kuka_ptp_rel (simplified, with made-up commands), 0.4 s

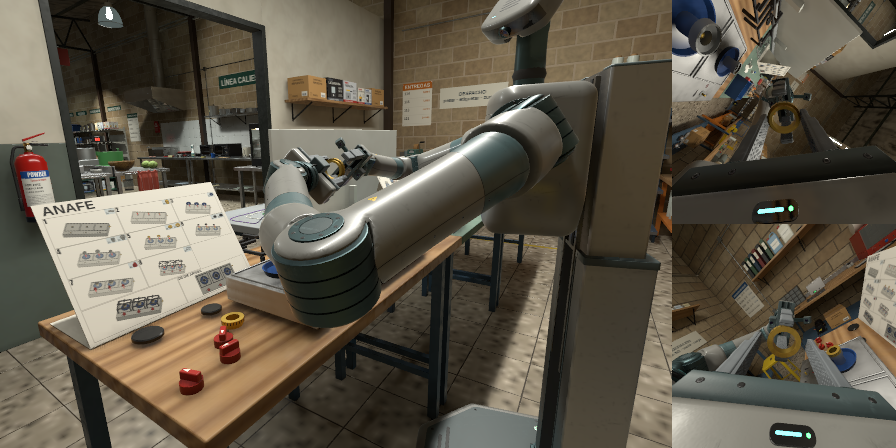R joints 67 47 -72 124 -40 19 -16, 492 34 297, 0 100 0, 70 0 -72, 83. L joints 58 57 -60 123 148 -31 -113, 492 51 298, 0 -100 0, 71 0 70, 59. Torso joints 655. Base. Camera 166 920 375, 34 -91 -23, -94 -34 -3

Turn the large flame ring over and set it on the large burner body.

R: PTP_REL {A1 0.01, A2 -0.08, A3 0.03, A4 -0.09, A5 0.02, A6 0.04, A7 -0.01}
R: GRIP(24.7)
L: GRIP(49.3)
